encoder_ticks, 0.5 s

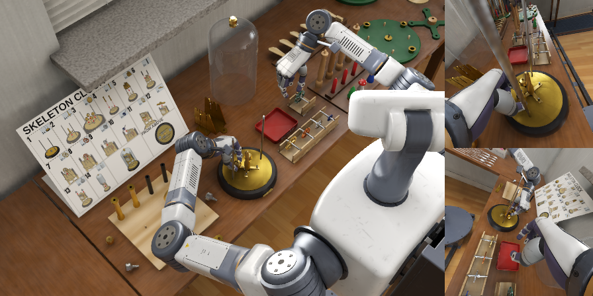R joints 40 51 -24 85 95 -96 -52, 510 -325 205, -17 5 -98, 26 97 0, 18, tips 15 24 124, 15 70 125, 7 43 74, -10 40 66, -21 39 59. L joints 55 12 -71 67 91 -57 -23, 515 -87 57, -37 -15 -92, -36 93 -1, 10, tips 16 -29 124, 16 -63 125, 7 -45 63, -10 -43 57, -22 -42 51. Torso joints 719. Base. Camera -84 528 1322, 43 -40 -81, -70 -71 -2
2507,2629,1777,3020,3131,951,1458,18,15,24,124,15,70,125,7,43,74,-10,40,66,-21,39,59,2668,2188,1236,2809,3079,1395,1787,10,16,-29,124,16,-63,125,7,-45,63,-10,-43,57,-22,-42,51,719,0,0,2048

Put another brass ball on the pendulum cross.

2507,2629,1777,3020,3131,951,1458,18,15,24,124,15,69,125,7,43,74,-10,40,66,-21,39,59,2668,2188,1236,2809,3078,1395,1787,18,15,-23,124,16,-68,125,7,-45,64,-10,-43,57,-21,-41,52,719,0,0,2048
